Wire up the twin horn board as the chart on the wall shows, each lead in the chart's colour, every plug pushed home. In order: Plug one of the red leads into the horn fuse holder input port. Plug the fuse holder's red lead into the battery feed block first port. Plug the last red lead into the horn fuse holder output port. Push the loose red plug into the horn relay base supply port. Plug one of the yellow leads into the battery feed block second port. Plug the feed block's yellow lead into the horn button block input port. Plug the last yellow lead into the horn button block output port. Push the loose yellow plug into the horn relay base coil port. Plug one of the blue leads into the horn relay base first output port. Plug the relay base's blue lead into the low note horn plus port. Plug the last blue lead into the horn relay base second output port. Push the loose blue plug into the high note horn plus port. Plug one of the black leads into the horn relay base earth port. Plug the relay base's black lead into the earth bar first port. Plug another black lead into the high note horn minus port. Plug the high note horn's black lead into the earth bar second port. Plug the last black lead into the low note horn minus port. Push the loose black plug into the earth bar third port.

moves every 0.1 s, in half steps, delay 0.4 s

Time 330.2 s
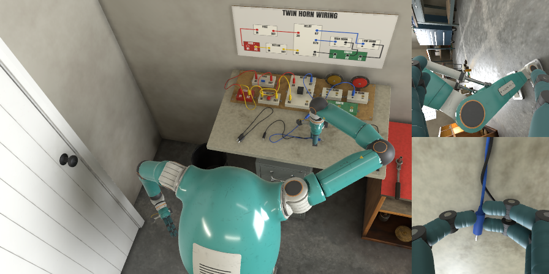C555 R558867481499600498521502598006t500487629i512510630m488510631e601805419 L378973422541537417480593531126t500575645i512426647m488426647e364878466

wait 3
L509470524498498495500t500495500i500505500m500505500
L518438549497496488500
L524412570497496481500t500495500i500505500m500505500
L531402573496496479500t500496500i500504500m500504500
L536396573497498477500t500496500i500504500m500504500
L536394568499500478500i500504500m500504500
L536388566500502476500t500497500i500504500m500504500
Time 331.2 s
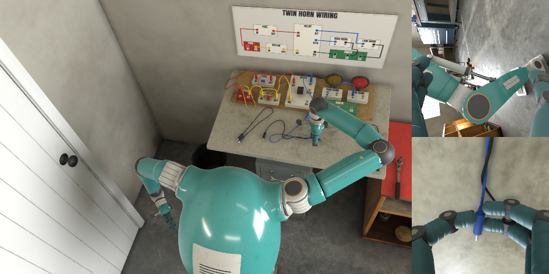C555 R558867481499600498521502598006t500487629i512510630m488510631e601805419 L380964428544534417485594530123t500570646i512431647m488431647e360869472

L537386564501504474500i500504500m500504500e490420524
L540384559502506475500t500497500i500504500m500504500
L540382553504508476500t500497500i500504500m500504500
L541382546507512475500t500497500i500504500m500504500
L540380544509514475500t500497500i500504500m500504500
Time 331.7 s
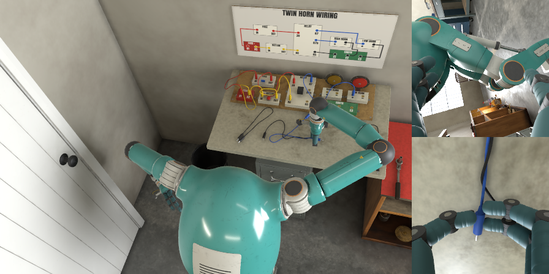C555 R558868481499600498521502598006t500487629i512510630m488510631e601804419 L390935447550523417505595530110t500565646i512438647m488438647e355847480

L540376537509516475500t500497500i500504500m500504500
L543374532511520474500t500497500i500504500m500504500
L545372526516524474500t500497500i500504500m500504500
L546372520520526474500t500497500i500504500m500504500
L550372515525530474500t500496500i500504500m500504500
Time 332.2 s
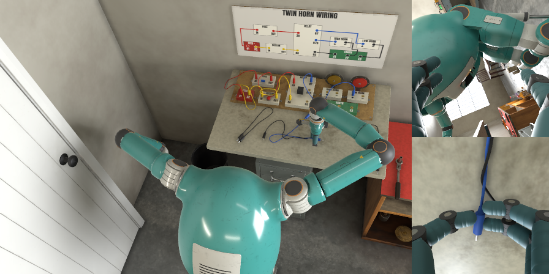C555 R558868481499600498521502598006t500487629i512510630m488510631e601804420 L400903460545519413529589535100t500560646i512443647m488443647e351826480

L559374515531534474500t500496500i500504500m500504500e509450500
L569382517537536475500t500496500i500504500m500504500
L580390522543538477500t500496500i500505500m500505500
L593406528546536479500t500496500i500505500m500505500
L606420531548534480500t500496500i500505499m500505499
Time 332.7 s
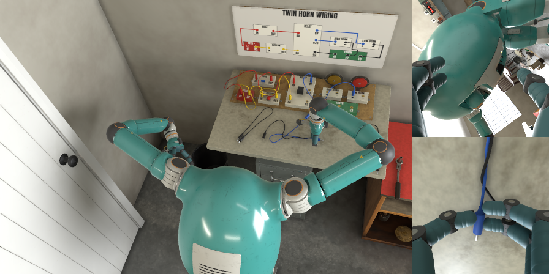C555 R558868481499600498521502598006t500487629i512510630m488510631e601804420 L412869465527528408558571539089t500555646i512449647m488449647e351811477

L618436534546534481500t500496500i500505497m500505497
L627452534545532483500i500505494m500505494e611474575
L630472533545532483500t500497499i500504493m500504493e622470565
L635486531547534483500t500496498i500504493m500504493e632468553
L631504529547536483500t500496497i500504493m500504493
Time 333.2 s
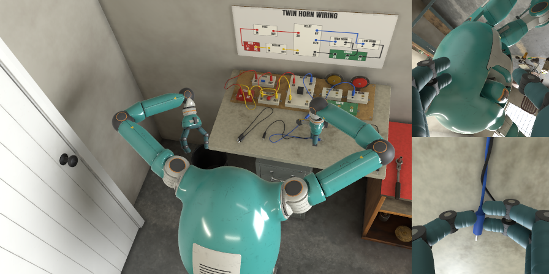C555 R558867481499600498521502598006t500487629i512510630m488510631e601805420 L435844472506562422583540539076t500549646i512456646m488456646e367804491

L627520530545538483500t500494493i500505493m500505493
L623540532544542484500i500505494m500505494
L616556534543546486500t500495493i500505496m500505496
L607568536541548485500t500496494i500504498m500504498e601510503
L593572537541548485500t500496494i500504500m500504500e584512498
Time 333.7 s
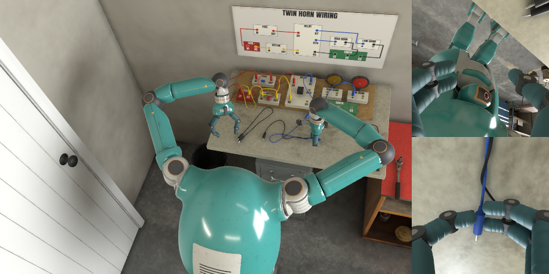C555 R558868481499600498521502598006t500487629i512510630m488510631e601805420 L470840482497589454597514520062t500543643i512465636m488465636e401797504

Re497492501 L568564534533540488500t500497494i500505500m500505500
L547550527526530492500t500496496i500505500m500505500
L523530517515516496500t500496498i500505500m500505500
Lt500496500i500505500m500505500
Lt500497500i500505500m500505500
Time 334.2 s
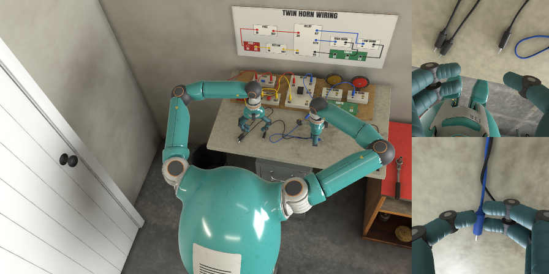C555 R558868481499600498521502598006t500487629i512510630m488510631e600804420 L499855491498600492598501480046t500535632i512472631m488472631e427800505

Lt500494500i500505500m500505500
Lt500494500i500505500m500505500
Lt500494500i500505500m500505500
Lt500495500i500505500m500505500
Lt500495500i500505500m500505500
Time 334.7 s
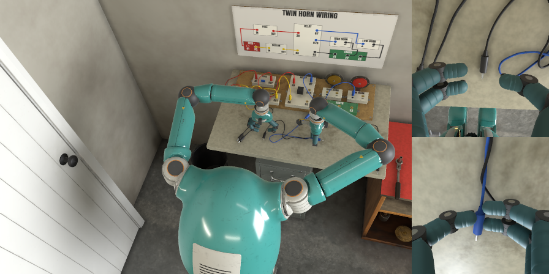C555 R558867481499600498521502598006t500487629i512510630m488510631e600804419 L503861494500600500595500470033t500529630i512479631m488479631e430801505

L503506499t500495500i500505500m500505500
L508514497t500495500i500505500m500505500
L511522496t500495500i500505500m500505500
L505524498t500495500i500505500m500505500
L500524500t500495500i500505500m500505500
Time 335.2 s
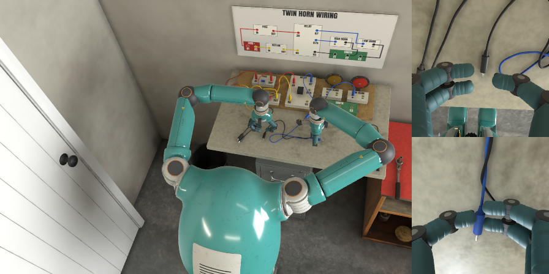C555 R558868481499600498521502598006t500487629i512510630m488510631e600804419 L503861494500600500595500470017t500521630i512486631m488486631e430801505

L500522500t500495500i500504500m500504500
L500520500t500495500i500503500m500503500
L500516500t500495500
L500514500t500495500
L500512500t500499499i500502499m500502499
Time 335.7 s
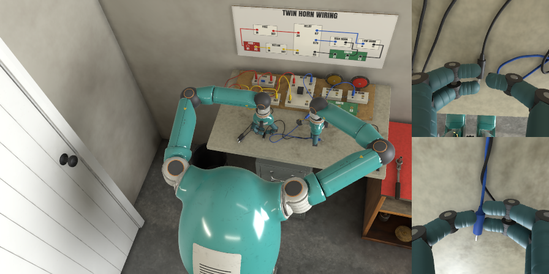C555 R558868481499600498521502598006t500487629i512510630m488510631e600804419 L505866493500600500595500470003t500513630i512494631m488494631e431805505

L500510500t500496496i500504497m500504497
Lt500492493i500508495m500508495
Lt500489493i500509495m500509495
hold
Li500506497m500506497
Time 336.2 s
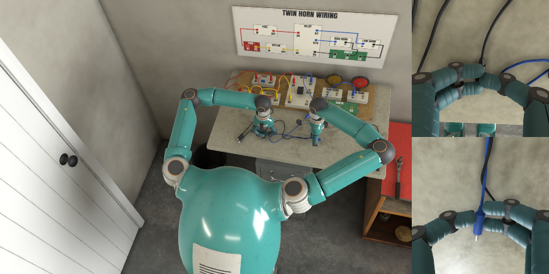C555 R558867481499600498521502598006t500487629i512510630m488510631e600804419 L505869493500600500595500470000t500508629i512497630m488497630e431806506

R504484502t500506497i500495498m500493497
R511456505502500501500t500511494i500491495m500489494
R518436508514502508500t500513493i500490495m500488493
R529434508530506517500i500490495m500487493
R538434508538510523500t500513492
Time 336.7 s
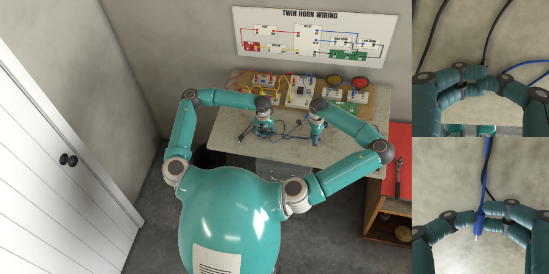C555 R558867481499600498521502598006t500487629i512510630m488510631e600803419 L505870493500600500595500470000t500504626i512500628m488500627e431806506

R543432510542514523500
R543432512545518517500i500490494
R545430513545524513500
R546430514543528506500
R546430514542530499500
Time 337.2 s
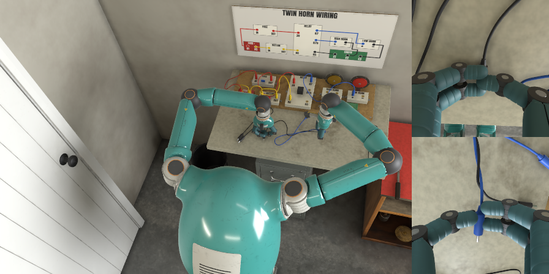C555 R565850483487597520527484595003t500488629i512509630m488509631e604800400 L505870493500600500595500470000t500504626i512500628m488500628e431806506

R546428514541532492500
R543430512539532486500
R537434510537530481500
R534434508535528476500
R533434506534526471500
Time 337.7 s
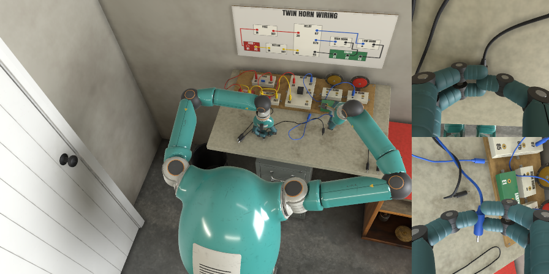C555 R577831488491580560549451572003t500488629i512509630m488509631e603798381 L505870493500600500595500470000t500504626i512500628m488500628e431806506

R529434504535526470500
R526432501535522470500
R522426499535518470500
R518418493528514475500
R514410489519508482500
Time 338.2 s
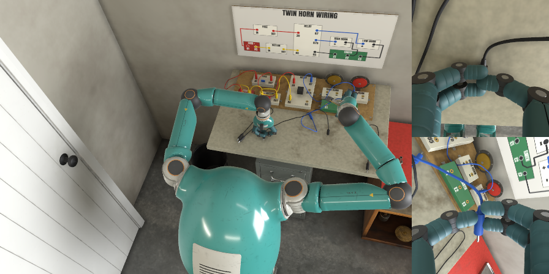C555 R588813490524554581550422538003t500488629i512509630m488509631e601797375 L505870493500600500595500470000t500504626i512500628m488500628e431806506

R504406482510504491500
R494408478503502497500
R484408476
R479412473
R476414474
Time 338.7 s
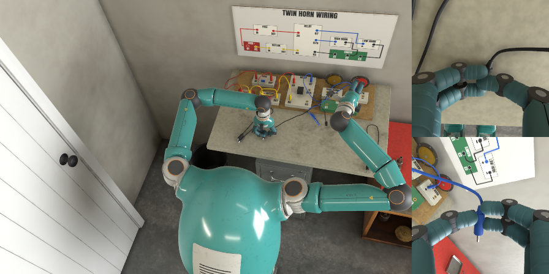C555 R593791488543526586535407511003t500488629i512508630m488509631e601797374 L505870493500600500595500470000t500504626i512500628m488500627e431806506

R476416476e499480552
R478422481e498476549
R482426486
R491438492
R495448496502502501500
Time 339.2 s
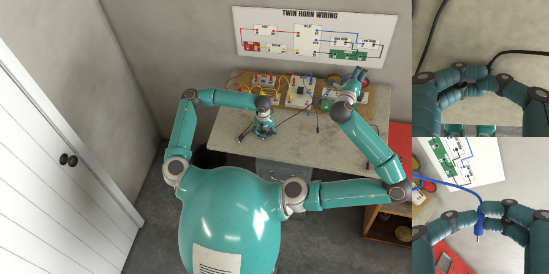C555 R588767481544526586534407510003t500488629i512508630m488509631e602794385 L505870493500600500595500470000t500504626i512500628m488500627e431806506

R498466499
R500486500
hold
hold
hold
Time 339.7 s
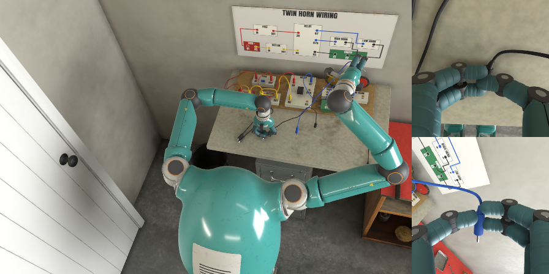C555 R585750478544525586535407510003t500488629i512508630m488509631e600788395 L505870493500600500595500470000t500504626i512500628m488500627e432806506

hold
hold
hold
hold
hold
